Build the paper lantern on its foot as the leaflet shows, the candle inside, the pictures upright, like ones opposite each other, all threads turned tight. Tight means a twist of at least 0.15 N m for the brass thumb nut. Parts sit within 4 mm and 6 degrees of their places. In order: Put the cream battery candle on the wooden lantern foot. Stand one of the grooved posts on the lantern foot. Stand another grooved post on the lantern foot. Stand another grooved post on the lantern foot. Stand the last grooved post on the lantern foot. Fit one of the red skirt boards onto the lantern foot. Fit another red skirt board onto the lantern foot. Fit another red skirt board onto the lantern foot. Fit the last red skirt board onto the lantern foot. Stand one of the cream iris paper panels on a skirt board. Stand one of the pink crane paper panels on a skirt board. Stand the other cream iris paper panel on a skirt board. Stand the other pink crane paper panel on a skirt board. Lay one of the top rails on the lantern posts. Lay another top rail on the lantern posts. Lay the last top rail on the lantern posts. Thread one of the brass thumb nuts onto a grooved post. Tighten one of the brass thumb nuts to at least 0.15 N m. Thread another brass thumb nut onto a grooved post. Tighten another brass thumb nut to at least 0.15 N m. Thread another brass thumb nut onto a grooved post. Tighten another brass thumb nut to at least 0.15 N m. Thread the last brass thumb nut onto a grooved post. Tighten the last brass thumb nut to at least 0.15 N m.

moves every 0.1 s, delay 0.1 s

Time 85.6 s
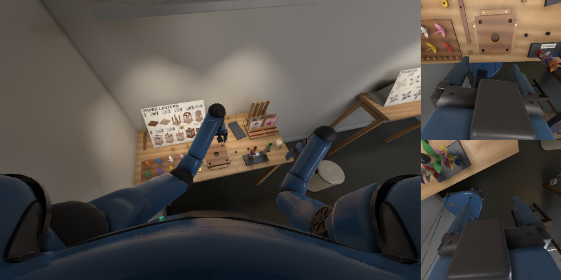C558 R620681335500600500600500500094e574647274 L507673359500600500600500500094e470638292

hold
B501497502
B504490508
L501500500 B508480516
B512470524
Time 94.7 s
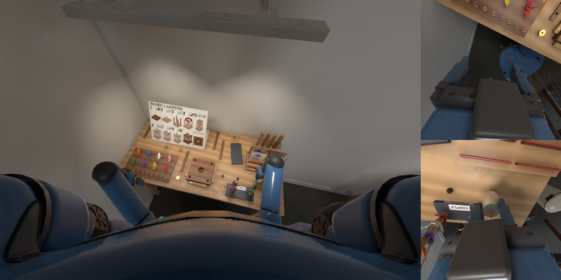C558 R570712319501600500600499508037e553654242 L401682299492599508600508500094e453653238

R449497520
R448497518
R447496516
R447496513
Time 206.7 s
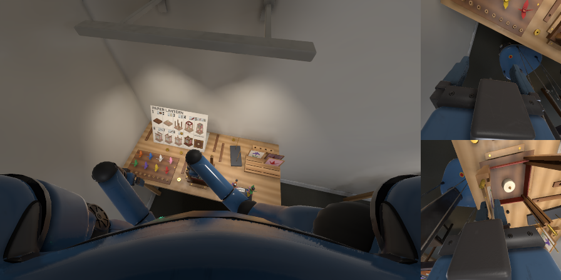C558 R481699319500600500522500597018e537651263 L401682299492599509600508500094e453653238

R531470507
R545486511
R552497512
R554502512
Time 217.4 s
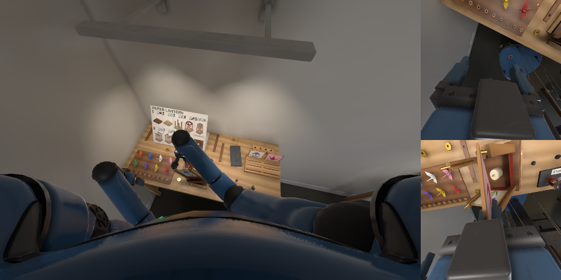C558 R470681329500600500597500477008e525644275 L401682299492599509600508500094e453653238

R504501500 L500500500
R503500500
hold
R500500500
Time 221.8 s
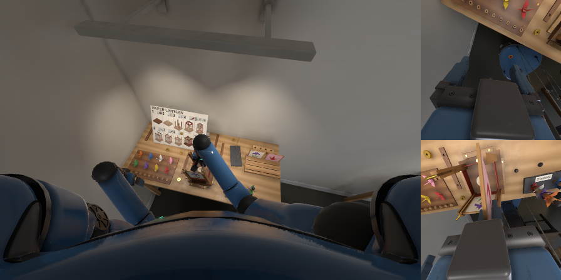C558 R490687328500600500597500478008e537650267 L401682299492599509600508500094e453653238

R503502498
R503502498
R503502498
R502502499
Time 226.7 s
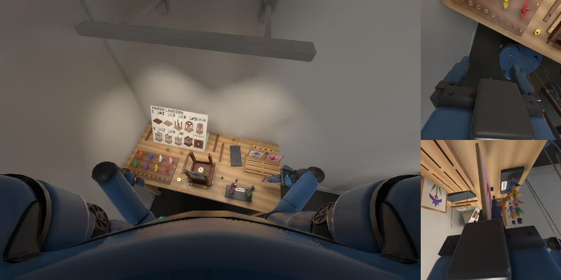C558 R587711312436576515479502402008e563653253 L401682299492599509600508500094e453653238

R503526499500502500500
R501523500
R500518500
R500512500500500500500
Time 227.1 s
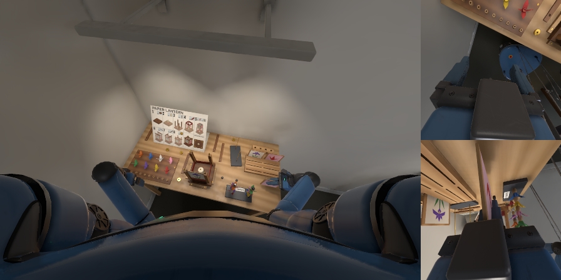C558 R588721312436576516478501403008e565653255 L401682299492599509600508500094e453653238

R500507500
R501503500
R501502500
R500501500
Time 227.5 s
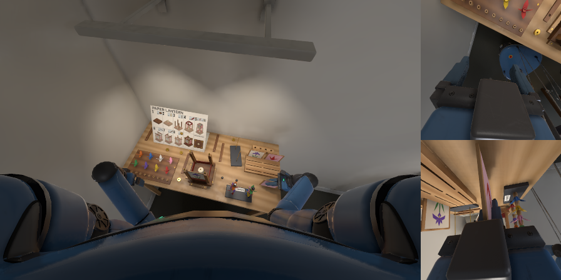C558 R588724312436575516478501403008e566653256 L401682299492599509600508500094e453653238

hold
hold
R500501500
R500503500
R500504500
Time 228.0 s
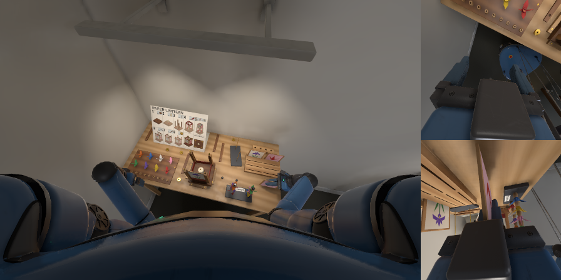C558 R588724312436575516478501403008e566653256 L401682299492599509600508500094e453653238

R500504500
R500504500
R500504500
R500504500
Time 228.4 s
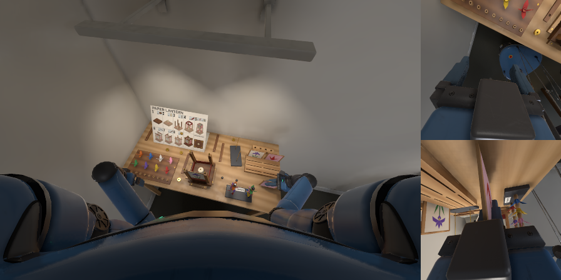C558 R588726312436575516478501403008e567652257 L401682299492599509600508500094e453653238

R500504499500500500510
R500503499500500500505
hold
hold
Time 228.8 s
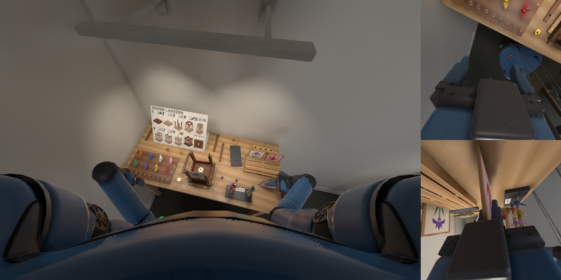C558 R588727312436575516478502403013e568652257 L401682299492599509600508500094e453653238

hold
hold
hold
hold
R500501499499500498500 L510499505500501501460
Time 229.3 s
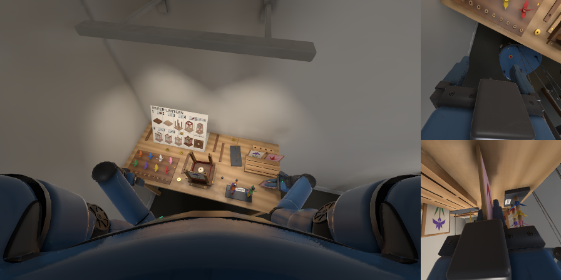C558 R588727312437576516478502403013e567652257 L401682299492599509600508500094e453653238

R501502499499500495500 L521499511500501501460
R502502500499500494500 L532499516499502501460
R502502500498500493500 L541500521499503502500
R502503499498500492500 L546500522499504502460
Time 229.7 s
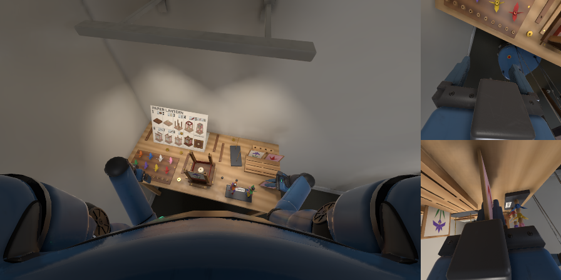C558 R589728312444582514478501402013e564653255 L414681306490599507599511497076e451653235

R503504499498500491500 L548500522499504502460
R503503500498500490500 L549499521500504502460
R503503499498501490500 L549499520501503501460
R504503499498501491500 L550500518503503501460
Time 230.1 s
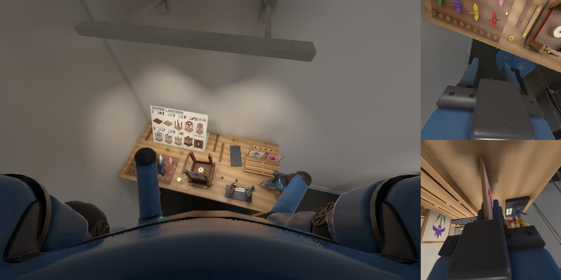C558 R590730312456589511477502403013e560654252 L435681315486599508599515492041e446654237

R503503499497500491500 L551500516504504501460
R503503499497500490500 L552499514504504500473
R504503499498500490500 L553499512504504499500
R503502499498500491500 L553499510503504499500
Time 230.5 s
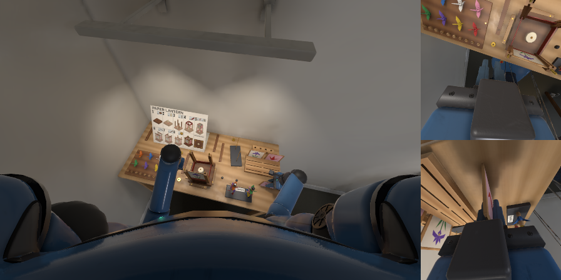C558 R592731311470595508478501403013e557654250 L458681321485598514598517487009e445654243

R503502500498500491500 L553500508502504499500
R503503500498500490500 L554500506502503498500
R504503499497500490500 L554499504502503498500
R504502499497500491500 L554499502501504499500
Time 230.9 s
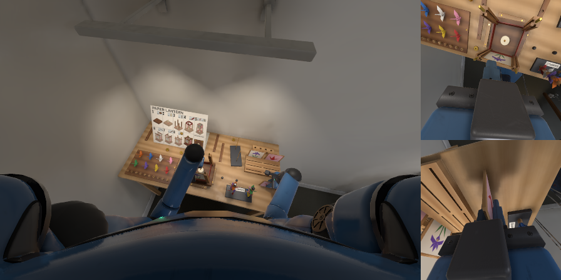C558 R593733311484599504478500403013e555654247 L482681324486597518597517483000e449654251

R503501499498500491500 L554499501500504499500
R503502499499501492500 L554500500499504499500
R502502499499501493500 L551502499499503500500
R502501499499500495500 L536510498497502503500
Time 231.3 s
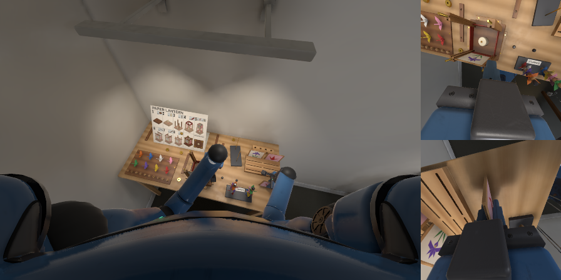C558 R594733311497600502477501403013e553654245 L505681324486597519596518477000e460652260

R501500499499500497500 L520518499494502505500
R500500500499500498500 L509521500493501506500
L502521501494500506500
L499522501495500504500
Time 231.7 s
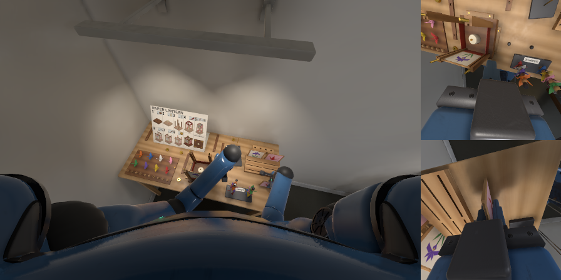C558 R595734310500600500477500403013e553654245 L510690324477597510593524474000e466650265

L500523500497500502500
L500524499499500501500
L500525499
L500526500
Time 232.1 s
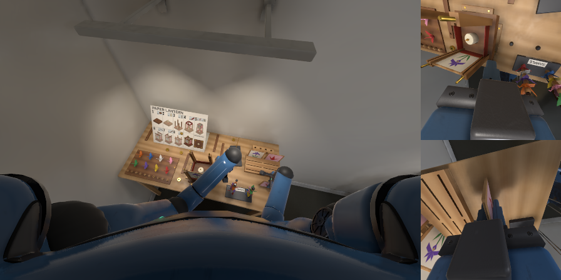C558 R595734310500600500477500403013e553654245 L510701324475597507593526473000e466650265

L500526500
L500525500500500500500
L500525500
L500525500
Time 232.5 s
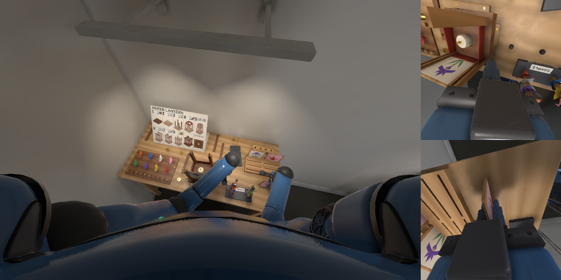C558 R595734310500600500477500403013e553654245 L510713324475596507593526473000e467649265

L500525500
L500525500
L500525500
L500525500
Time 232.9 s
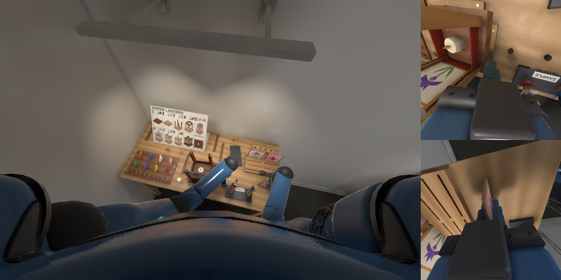C558 R595734311500600500477500403013e553654245 L510724324475596507593526473000e468649267

L500524500
L500522500
L500518500
L500512500
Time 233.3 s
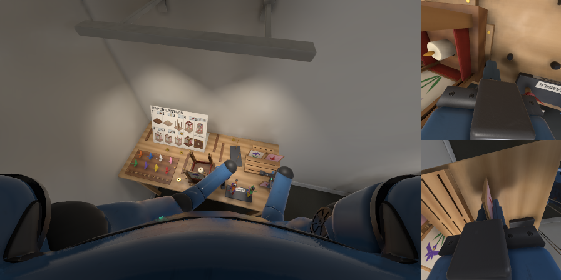C558 R595734310500600500477500403013e553654245 L510734324475596507593526473000e471647269

L500507500
L500504500
L500502500
hold
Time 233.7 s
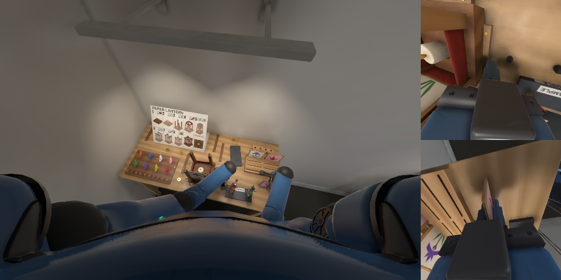C558 R595734310500600500477500403013e553654245 L510736324475597507593526473000e472647270

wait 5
L501500500
hold
hold
hold
R500500500500500500487 L496500501
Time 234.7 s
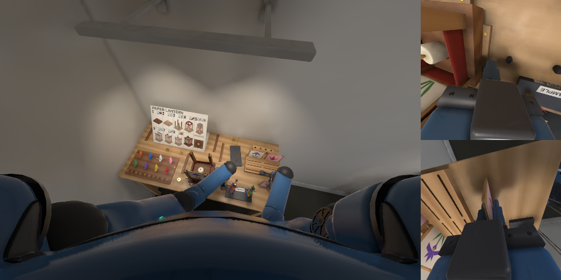C558 R595734310500600500477500403013e553654245 L510737324475597507593526473000e472647270

L493501501
L493502501
L494501501
L495501501
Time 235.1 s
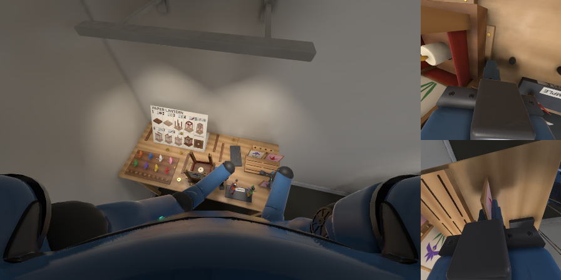C558 R595734311500600500477500403008e553654245 L508737324475597507593526473000e470648269

L497501501
L498500500
L498500500
L497500501
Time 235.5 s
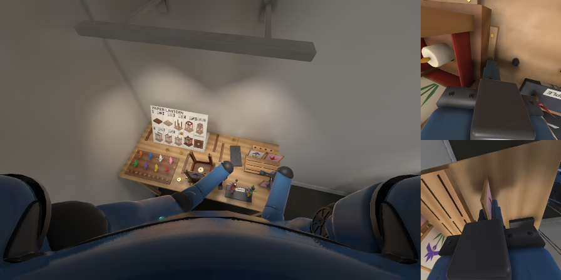C558 R595734311500600500477500403008e553654245 L507737324475597507593526473000e469648269

L497500501
L497500501
R500499500 L497500501
L497501501
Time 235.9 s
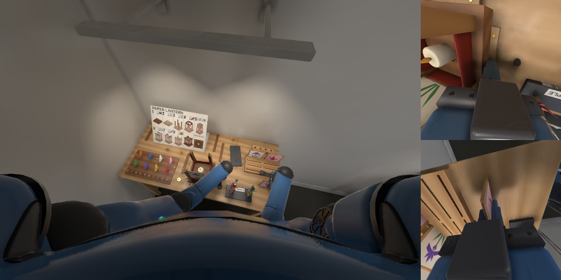C558 R595734311500600500477500403008e553654245 L506737325475597507593526473000e469648269

L497501500
hold
hold
hold
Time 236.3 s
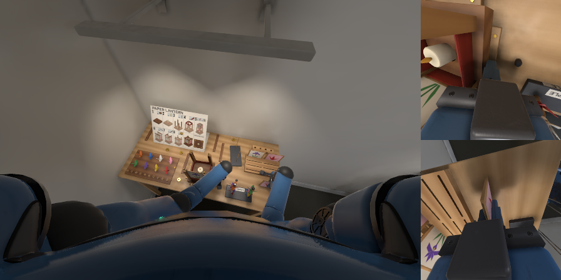C558 R595733311500600500477500403008e553654245 L505737325475597507593526474000e468648269

hold
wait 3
L497501500
hold
L497502500
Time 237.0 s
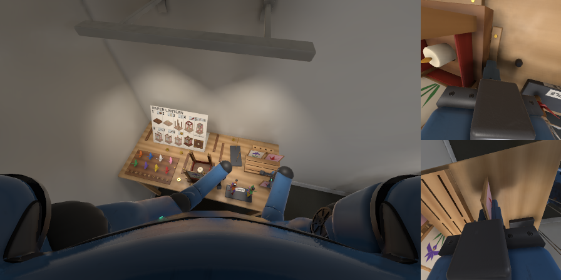C558 R595733311500600500477500403008e553654245 L505737325475597507593526473000e468648269

L496502501
hold
L497501500
L497499501
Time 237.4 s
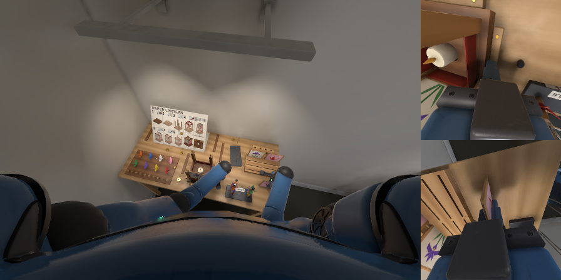C558 R595733310500600500477500403008e553654245 L504738325475597507593525473000e468648269

hold
L497499500
hold
hold
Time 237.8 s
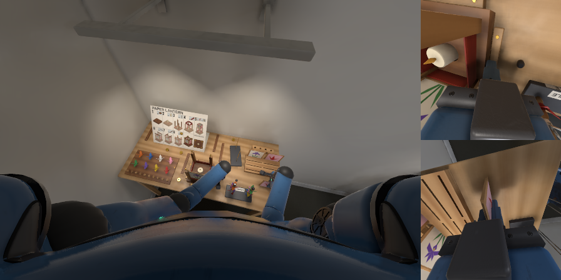C558 R594734311500600500477500403008e553654245 L504738325476597507593525473000e467648269

hold
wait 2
L499499500
L501500499
L503500499
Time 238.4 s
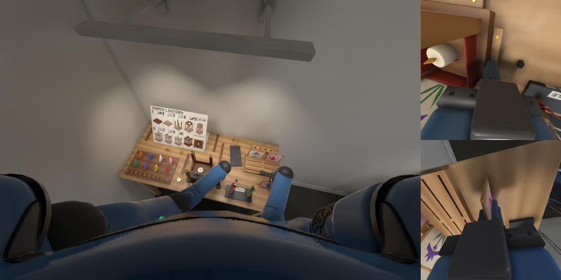C558 R595734310500600500477500403008e553654245 L504738325475597507593526474000e468648269

L506499498
L510495498
R500500500 L512487498
L511476498
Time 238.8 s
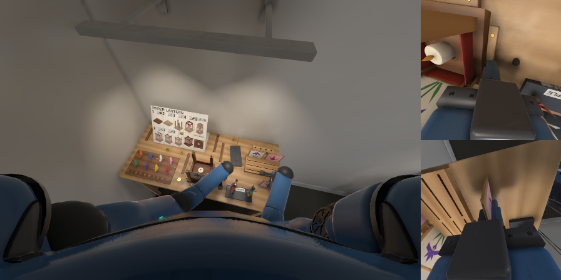C558 R595733311500600500477500403008e553654245 L508736324475597507593526473000e470648269

L509467497
L505457498
L501450499
L499447500
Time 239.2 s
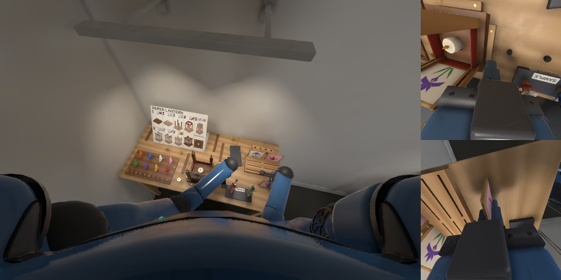C558 R595734311500600500477500403008e553654245 L511717324475597507593526473000e467649266

L499446500
L499446500
L497448500501500499500
L487455501505499495500
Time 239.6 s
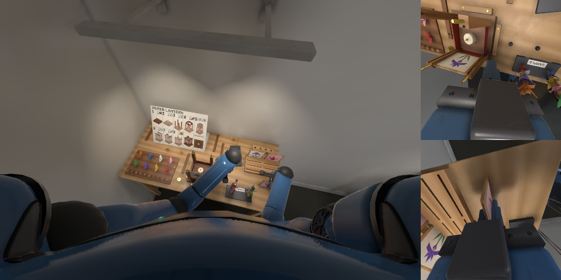C558 R595734311500600500477500403008e553654245 L510694324477597508593525473000e466650265

L474465501508498492500
L460477500507497493500
L450486500504497496500
L447492500502497498500
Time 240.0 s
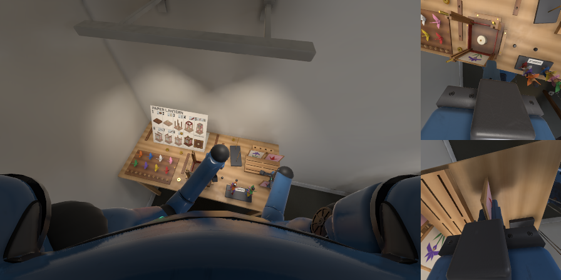C558 R595733311500600500477500403008e553654245 L495683324486598517596517479000e455653257

L446494500501496499500
L446497499500496500500
L446500496499497500500
L446502493498497500500
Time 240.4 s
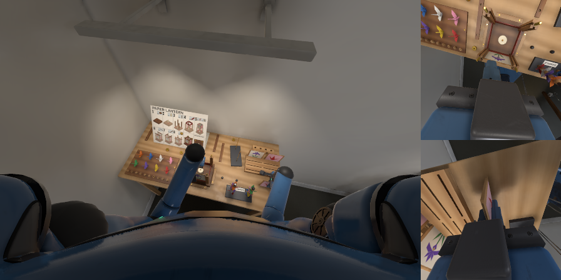C558 R595734310500600500477500403008e553654245 L471681323487598516597515484000e446654247

R500498500 L446503491498498500500
R499491500 L447506489497501499500
R499482500 L448509486496503498500
R500477499 L449510484496503497500
